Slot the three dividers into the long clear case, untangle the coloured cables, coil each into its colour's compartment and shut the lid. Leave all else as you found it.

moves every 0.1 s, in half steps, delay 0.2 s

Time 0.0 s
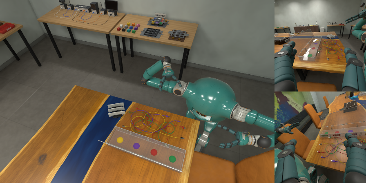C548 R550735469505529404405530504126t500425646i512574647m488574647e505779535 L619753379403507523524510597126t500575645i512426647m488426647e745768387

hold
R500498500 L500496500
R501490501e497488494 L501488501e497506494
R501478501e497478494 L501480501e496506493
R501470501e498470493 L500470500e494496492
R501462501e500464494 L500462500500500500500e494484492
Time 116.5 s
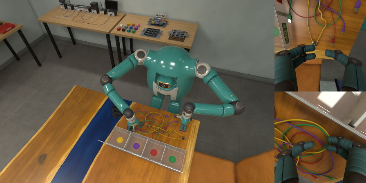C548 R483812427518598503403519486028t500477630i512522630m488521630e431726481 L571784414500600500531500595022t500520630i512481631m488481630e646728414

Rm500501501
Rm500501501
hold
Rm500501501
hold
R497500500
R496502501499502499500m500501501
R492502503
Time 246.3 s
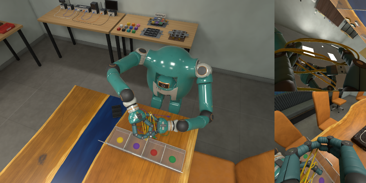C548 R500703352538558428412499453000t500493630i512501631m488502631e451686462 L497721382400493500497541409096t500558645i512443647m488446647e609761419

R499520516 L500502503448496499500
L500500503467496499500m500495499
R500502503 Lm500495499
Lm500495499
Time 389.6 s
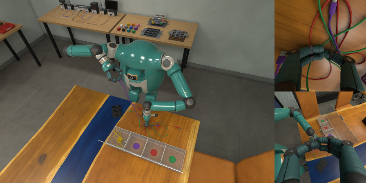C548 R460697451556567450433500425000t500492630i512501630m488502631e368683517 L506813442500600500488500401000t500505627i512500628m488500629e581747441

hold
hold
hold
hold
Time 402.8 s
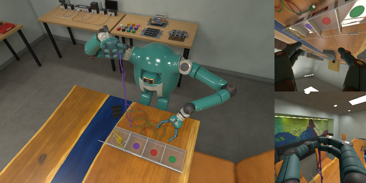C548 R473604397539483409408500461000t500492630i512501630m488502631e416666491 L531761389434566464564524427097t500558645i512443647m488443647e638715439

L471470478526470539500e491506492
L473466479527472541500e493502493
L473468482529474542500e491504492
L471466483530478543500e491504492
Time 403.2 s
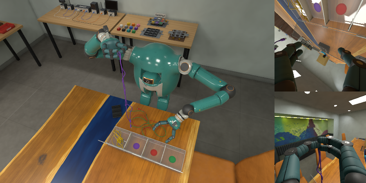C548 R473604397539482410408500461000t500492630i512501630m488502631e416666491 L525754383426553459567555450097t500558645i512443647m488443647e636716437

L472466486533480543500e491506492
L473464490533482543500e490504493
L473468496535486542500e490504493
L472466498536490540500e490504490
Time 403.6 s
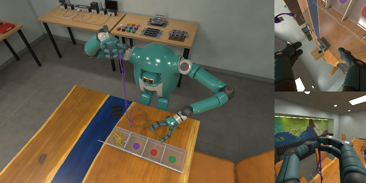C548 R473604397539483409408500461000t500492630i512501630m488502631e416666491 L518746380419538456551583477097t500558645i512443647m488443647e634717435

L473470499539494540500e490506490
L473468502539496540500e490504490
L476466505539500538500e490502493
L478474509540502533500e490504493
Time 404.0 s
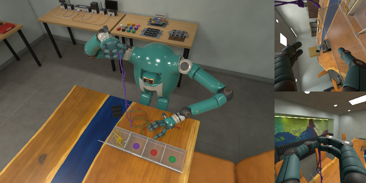C548 R473605397539483409408500461000t500492630i512501630m488502631e416666491 L512739379412524459523597506097t500558645i512443647m488443647e632718433

L478472512539504532500e490502493
L478478514540506531500e489504492
L479478513540508528500e490504493
L480478514539510526500e491502492
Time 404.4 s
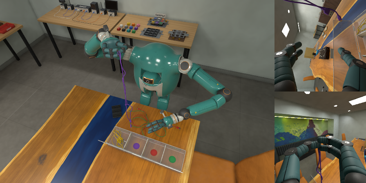C548 R473604397539483409408500461000t500492630i512501630m488502631e416666491 L507732382407512466499594535097t500558645i512443647m488443647e629718431

L483482517537510522500e490502493
L485482519537512519500e491500494
L483484520536514518500e490500493
L485490519536514515500e490502493
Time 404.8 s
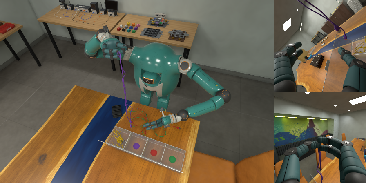C548 R473604397539483410408500461000t500492630i512501630m488502631e416666491 L502727386403503475487578561097t500558645i512443647m488443647e627718430

L488488519533512512500e491502494
L490490519531512511500e493500496
L490492519528512508500e491500494
L490492516526512508500e491500494
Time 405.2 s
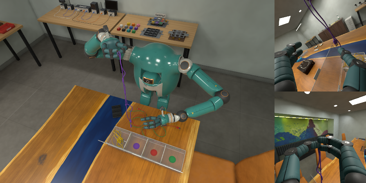C548 R473604397539483409408500461000t500492630i512501630m488502631e416666491 L499725390401497485486558580097t500558645i512443647m488443647e625719428

L492496514524512507500e494502494
L493496513521510504500e496500496
L495498514520510503500e496500496
L496494513517508503500e496498499
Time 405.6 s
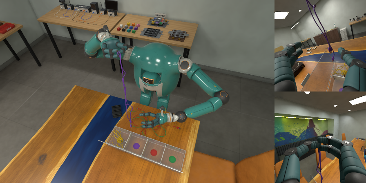C548 R473605397539483409408500461000t500492630i512501630m488502631e416667491 L497723394400494493491541591097t500558645i512443647m488443647e624719427

L496500510513506501500e496500499
L496498507510506501500e496500499
L497502506510506501500e497502497
hold
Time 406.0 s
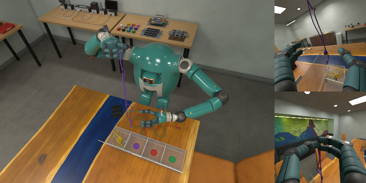C548 R473604397539482410408500461000t500492630i512501630m488502631e416666491 L496722396400493498496530595097t500558645i512443647m488443647e623719427

L499500501503502500500
hold
hold
hold
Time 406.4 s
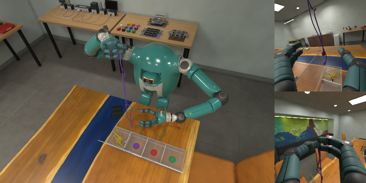C548 R473604397539483409408500461000t500492630i512501630m488502631e416666491 L496722397400493500498526597097t500558645i512443647m488443647e623718426

hold
hold
hold
hold
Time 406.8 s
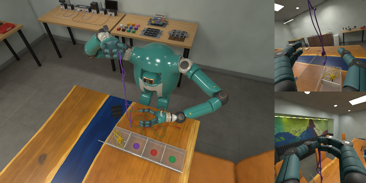C548 R473604397539483409408500461000t500492630i512501630m488502631e416666491 L496722397400493500498526597097t500558645i512443647m488443647e623718426

hold
R500504500 L483500500t500495500i500505500m500505500
R500508500 L463498501
R499510499 L449496501
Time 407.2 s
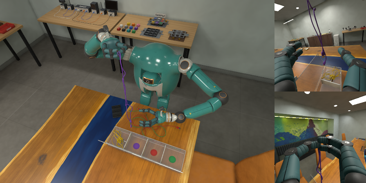C548 R473604397539483409408500461000t500492630i512501630m488502631e415666491 L496722397400493500498526597097t500558645i512443647m488443647e622719426

R497510500 L445496502t500497500i500501500m500501500
R500510500 L448496502t500500501i500501500m500501500
R501510501 L449496501i500502500m500503500
R501510501 L452496501t500496500i500506500m500506500
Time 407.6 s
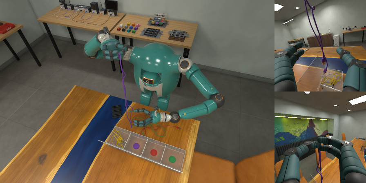C548 R473607397539483409408500461000t500492630i512501630m488502631e414668491 L484722397400493500498526597088t500553645i512447647m488448647e612721421

R500510500 L455496501t500500499i500501500m500499500
R500510500 L462498499i500499500m500498500
R500510500 L470498499497498500500t500502500
R500510500 L484498499477498500500
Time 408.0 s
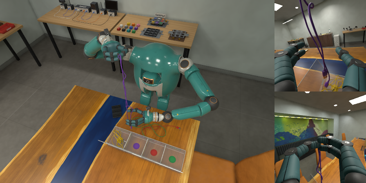C548 R473609397539483409408500461000t500492630i512501630m488502631e413669491 L474721398400493500498526597084t500552646i512450647m488450647e604722418

R500508500 L497498500456496499500
R501508501 L501500501446496501500
R503508500 L500500500443496501500
R501508499506500503500 L500502500442496499500
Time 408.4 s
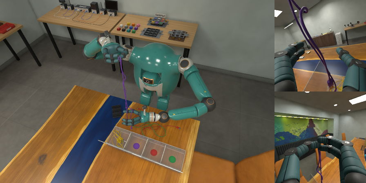C548 R473611397539483409408500461000t500492630i512501630m488502631e412670492 L471721398400493500497547588087t500553646i512449647m488449647e602723418

R501508499510498504500 L500500500439496499500
R500506500511498505500 L500500500436494500500
R500508500511498505500 L500500500434494500500
R503512500511500505500 L500500500431496500500
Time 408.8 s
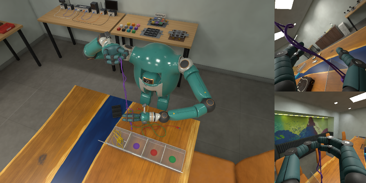C548 R473613397540488409408500460000t500492630i512501630m488502631e413669492 L471721397400493500494581558087t500553646i512449647m488448647e602726418

R501516499513500507500 L500502500428496500500
R500520500513498507500 L500500500425494500500
R500526500511498505500 L500500500419494500500
R500534500511500505500 L500500500414494500500e497524506
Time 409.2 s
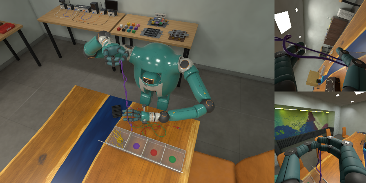C548 R473616397541498409409499459000t500492630i512501630m488502631e414667492 L471721397400493500493599508087t500553646i512449647m488448647e601728419

R500536500511500505500 L500500500419494500500
R500524500 L500500500450496499500
L500498500483498500500
hold
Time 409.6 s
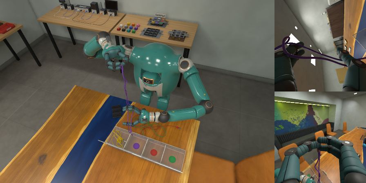C548 R474623397541507409409499459000t500492630i512501630m488502631e413668492 L471721397400493500494586450087t500553646i512449647m488448647e601732419

R500500500
hold
R500504500501498501500 L500500500494500500500
R500522500506498503500 L500500500459498499500
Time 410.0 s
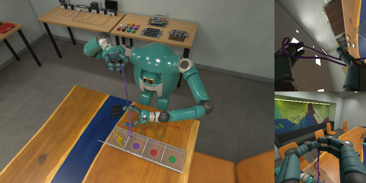C548 R474624397541507409409499459000t500492630i512501630m488502631e413668493 L471721397400493500494585447087t500553646i512449647m488448647e601732419

R501544499510500504500 L500502500422494500500
R501556499511500505500 L500502500405492500500
R500558500511498505500 L500500500401492499500
R500560500511498505500 L500498500400492500500
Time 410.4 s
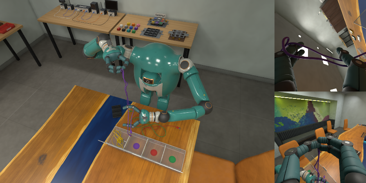C548 R474630397542513410409499458000t500492630i512501630m488502631e411671493 L471721397400493500496558418087t500553646i512449647m488448647e600736420

R501562499511498505500 L499500501397494500500
R500562492511498505500 L500502500398492499500
R501562482513498507500e499510496 L501500499398492499500
R501562467513498507500 L500500500397492500500
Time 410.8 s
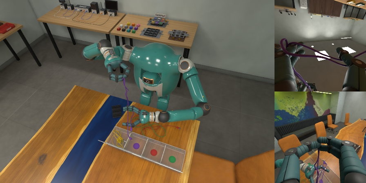C548 R474644396542522412410499457000t500492630i512501630m488502631e409675493 L471721398400493500501484401087t500553646i512449647m488448647e598742422

R502558458511498505500 L500500500398494499500
R502558446511500505500 L500502500402494500500
R501552439511500505500 L500498500404494501500
R502554435511500505500 L501502499407492499500
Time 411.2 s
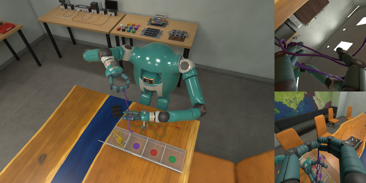C548 R474658389542532415410499455000t500492630i512501630m488502631e412677488 L471721398400493500505420441087t500553646i512449647m488448647e594749425

R502556438511498505500 L501500499409492499500
R502570446511498505500 L500500500412494501500
R501582456510500507500 L499500501417494500500
R500590469510500507500 L499500501419494500500
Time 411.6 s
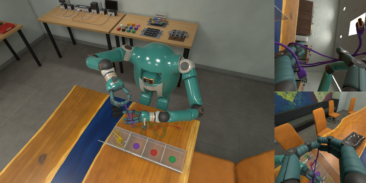C548 R474670375541541419411499454000t500492630i512501630m488502631e418682479 L471721397400493500507400507087t500553646i512449647m488448647e592753427

R501590482510500504500 L500498500425496500500
R500586494510500504500 L500500500428496500500
R501578501511498505500 L500500500431494500500
R502566507511498505500 L500502500436494500500t500501499
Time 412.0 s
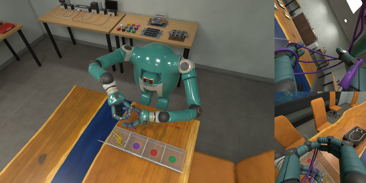C548 R474690369540549423411499454000t500492630i512501630m488502631e419689476 L471721397400493500505422562087t500553646i512449647m488449647e590756429

R502556513513498507500 L501500501438496501500
R500544511513500507500 L500500503439496499500
R500534511511500505500 L499500501442496499500t500502500m500499500
R500524511 L499500501445496499500t500503500
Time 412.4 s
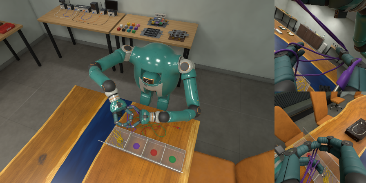C548 R474705371538558428412500453000t500492630i512501630m488502631e418692476 L471721397400493500503460592086t500552645i512449647m488449647e589757430

R500516508 L500500500450496499500
R500508506 L500498500467498499500i500499500
L500500500t500503500
hold
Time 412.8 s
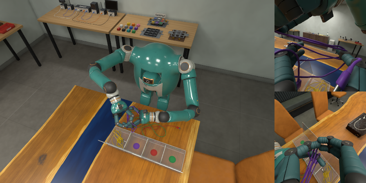C548 R475710373537561430412500453000t500492630i512501630m488502631e417693477 L471721398400493500500498600086t500552645i512449647m488449647e588758430

hold
hold
Lm500498500
hold
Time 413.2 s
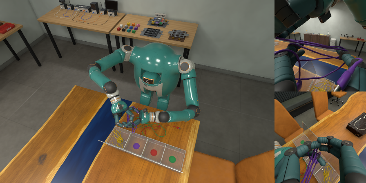C548 R475710374537561430412500453000t500492630i512501630m488502631e417693477 L471721397400493500500500600087t500553646i512448647m488449647e588758430

hold
hold
hold
hold
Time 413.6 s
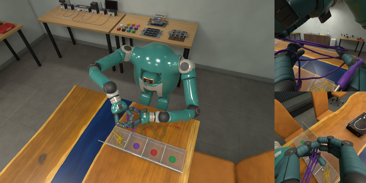C548 R475710374537561430412500453000t500492630i512501630m488502631e417693477 L471721397400493500500500600087t500553646i512448647m488448647e588758430

hold
Ri500496497
R503500500t500500497i500504499m500501498
R504500501t500488501i500516501m500515500 Lm500499499
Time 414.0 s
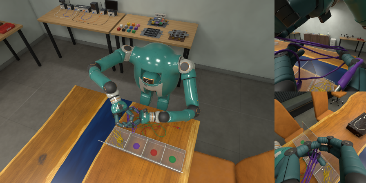C548 R475710374537561430412500453000t500492630i512501630m488502631e417693477 L471721397400493500500500600087t500553646i512448647m488448647e588758430

R506500503t500481501i500523501m500523500 Lt500503499
R506500503t500481501i500522501m500521501
Rt500490499i500513500 Lm500498500
R503500503
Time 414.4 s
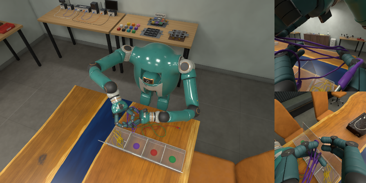C548 R475710374537561430412500453021t500479630i512517631m488518630e417693477 L471721398400493500500500600088t500554645i512448647m488449646e588758430

R504500504 Lt500501500
R506500503 Lm500498500
R504498501
R502494507 Lt500500501
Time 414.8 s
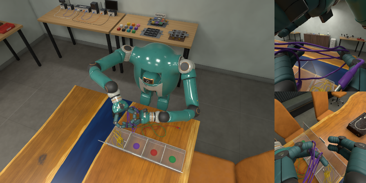C548 R476709375537561430412500453036t500473629i512526630m488526631e417693477 L471721398400493500500500600089t500554645i512448647m488448647e588758430

R499486510 Li500499499
R495478514
R490472519
R488464524
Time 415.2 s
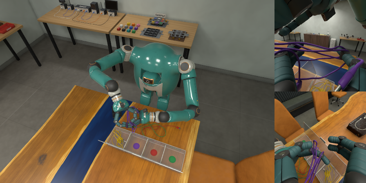C548 R477707376537561430412500453037t500473629i512526630m488526631e416691478 L471721397400493500500500600088t500554646i512448646m488448647e588758430

R486460526
R492474517 Lm500499500
Li500500501
hold
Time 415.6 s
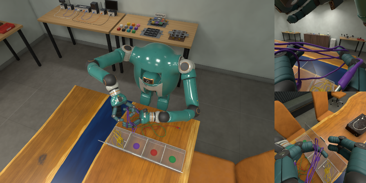C548 R474700381537561430412500453037t500473629i512526630m488526631e414688481 L471721398400493500500500600089t500553646i512448646m488448647e588758430

R500500497
Lt500500499
R499496504t500505500i500496500m500496500 Li500501500m500500499
R492482517t500506500i500495500m500495500 Lm500501500
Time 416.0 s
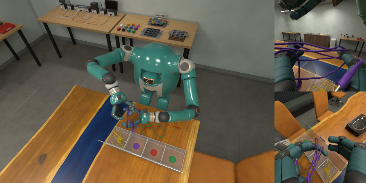C548 R474699381537561430412500453037t500473629i512526630m488526631e414688481 L471721397400493500500500600089t500553646i512448647m488447647e588758430

R479466533i500495500m500495500 L500504500500498500500
R467454554i500495500m500495500 L506522500500492497500
R459456571500498500500i500496500m500496500e460478556 L513546498500484494500m500499500
R450494574501494501500t500502500e450496569 L520568497503476491500e537528528
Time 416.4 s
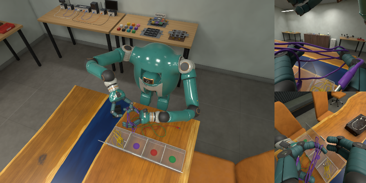C548 R471694386537561430412500453026t500478629i512522630m488521631e410685486 L471722397400493498498500600087t500553645i512448647m488448647e589759431

R447538569501492501500t500498500i500499500m500499500 L523582497503472491500m500499500e530544543
R449568562501490501500t500501499i500497499m500497499 L523590497501470490500e515560559
R453578554501490501500t500501500i500499500m500499500 L520590497503468489500
R454582550501492499500t500504499i500497499m500497499 L515586496504470487500
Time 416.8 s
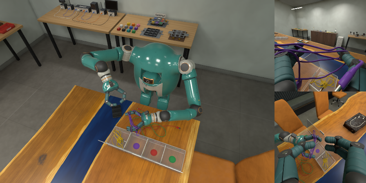C548 R460696402539562432414499450023t500479629i512518630m488518631e398688502 L476738396402500480480499598088t500553645i512448647m488448647e595768440

R454582550501492499500t500502501i500501501m500501501 L511582494503476486500t500500501
R453584552501492501500 L507578496505486480500
R454584550501492501500 L503572494510496476500
R455582549503492500500m500501500 L500570494511500474500
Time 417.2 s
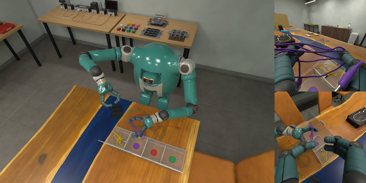C548 R450714414544562435417500444019t500481629i512517630m488517630e391697518 L479757395408510462461500592088t500553645i512448647m488448647e592779453

R455582549503492500500 L497570494511500474500
R456584552501490501500e492510565 L494570497511500474500
R454584550500490500500 L493566499510500476500
R454582550500492500500 L494552497508500480500t500500499
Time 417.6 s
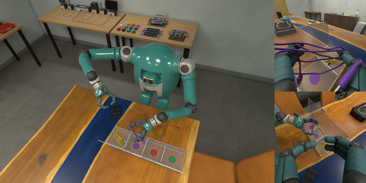C548 R440733425547563438421500439020t500481630i512518631m488518631e388701533 L479773394412530463461500592087t500553646i512448647m488448647e591778451

R454584550501492501500 L497540497505500486500
R457578547501492501500 L499520499504500493500
R460572544500492500500 Lt500501500
R471552533500494500500
